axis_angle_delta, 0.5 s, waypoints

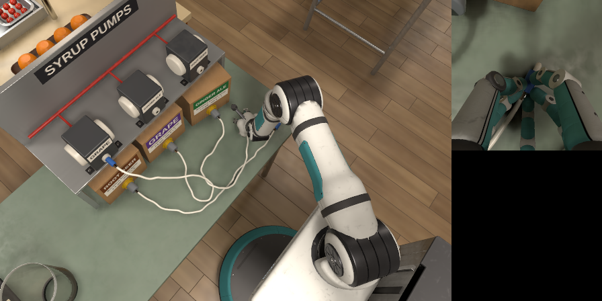R 563 -338 18, 43 -36 -83, -80 -57 -17, 10, tips 0 -13 145, 20 -7 148, 8 10 145, -6 12 146, -12 -7 146. Base. Camera 245 256 1321, 21 -31 -93, -77 -64 4

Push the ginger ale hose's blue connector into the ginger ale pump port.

position: 0.1 -0.1 1.1; rotation: 0.59 0.80 -0.01 0.6; gripper: 0.0; thumb: 0.0 0.3 -0.1; index: -1.2 0.5 -0.6; middle: -0.3 -0.4 -0.3; ring: 0.2 -0.7 -0.3; little: 0.6 0.5 -0.3
